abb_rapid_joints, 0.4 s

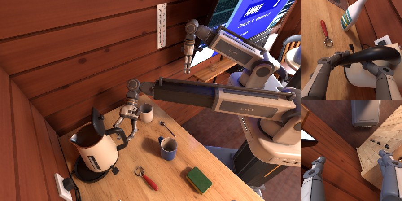R joints 13 112 11 0 -112 -103, 441 -260 216, 0 0 -100, 0 100 0, 126, tips 0 -75 146, 12 74 147, -12 74 147. L joints -8 89 240 -57 -91 -132, 727 286 154, 8 83 -55, 72 33 61, 28, tips 0 23 144, 12 -11 146, -12 -33 146. Torso joints 698. Camera 530 638 739, 13 -71 -69, -99 -14 -4
T_ROB_R: MoveAbsJ [13.0,112.3,11.3,0.0,-112.3,-103.0], vmax, fine, tool0;
T_ROB_R: g_MoveTo 126.1;
T_ROB_R: Set_thumb [0.0,-74.9,145.6];
T_ROB_R: Set_index [11.5,73.6,146.7];
T_ROB_R: Set_middle [-11.5,73.6,146.7];
T_ROB_L: MoveAbsJ [-7.6,89.3,240.3,-56.8,-91.1,-131.6], vmax, fine, tool0;
T_ROB_L: g_MoveTo 28.3;
T_ROB_L: Set_thumb [0.0,23.3,144.5];
T_ROB_L: Set_index [11.5,-11.4,146.2];
T_ROB_L: Set_middle [-11.5,-32.8,146.2];
Set_torso [698.4];

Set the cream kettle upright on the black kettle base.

T_ROB_R: MoveAbsJ [13.1,112.3,10.4,0.0,-112.3,-103.1], vmax, fine, tool0;
T_ROB_L: MoveAbsJ [-5.0,88.6,246.8,-58.4,-83.0,-133.3], vmax, fine, tool0;
T_ROB_L: g_MoveTo 13.6;
T_ROB_L: Set_thumb [0.0,-1.8,133.5];
T_ROB_L: Set_index [11.5,13.7,133.1];
T_ROB_L: Set_middle [-11.5,-1.9,137.2];
